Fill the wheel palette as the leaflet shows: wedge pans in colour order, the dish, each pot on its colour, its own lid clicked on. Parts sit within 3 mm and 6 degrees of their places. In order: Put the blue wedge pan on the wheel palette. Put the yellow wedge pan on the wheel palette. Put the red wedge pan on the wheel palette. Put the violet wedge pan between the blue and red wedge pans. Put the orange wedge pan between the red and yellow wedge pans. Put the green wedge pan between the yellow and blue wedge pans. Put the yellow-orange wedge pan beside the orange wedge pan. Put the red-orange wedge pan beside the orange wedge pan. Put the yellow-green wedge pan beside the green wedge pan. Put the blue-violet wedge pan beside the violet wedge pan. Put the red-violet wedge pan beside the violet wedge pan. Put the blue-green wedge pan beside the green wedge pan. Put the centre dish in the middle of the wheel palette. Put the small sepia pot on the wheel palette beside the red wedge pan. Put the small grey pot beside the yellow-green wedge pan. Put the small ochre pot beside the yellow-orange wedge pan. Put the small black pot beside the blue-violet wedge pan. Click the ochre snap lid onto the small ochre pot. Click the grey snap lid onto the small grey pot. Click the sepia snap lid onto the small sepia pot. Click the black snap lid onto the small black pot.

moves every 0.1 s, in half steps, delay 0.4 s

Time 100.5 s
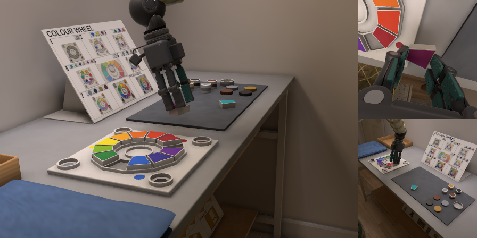C517 R500562484528595487545499589043e582444522

R497506441499562502500e498470475
R496510442499558502500e491468467
R497514441500550500500e484470463
R497518451500536500500
R499524473500516500500
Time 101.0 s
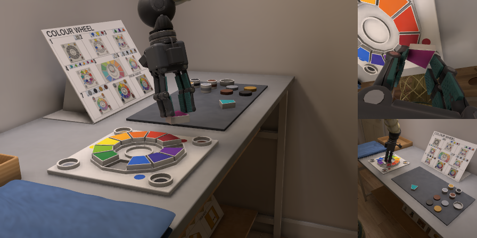C517 R499563467515595473588499548043e581437517

R500522490
R500516497499502502500
R500506500
R500500500500500500500
hold
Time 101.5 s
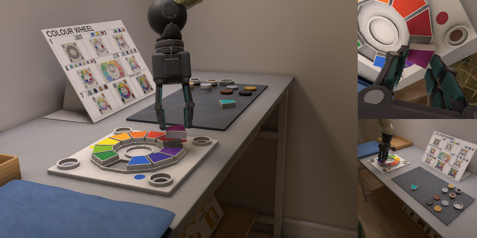C517 R498568454504595469599499511043e576431508

hold
hold
R497500500
R493502502502498501500
R493504502
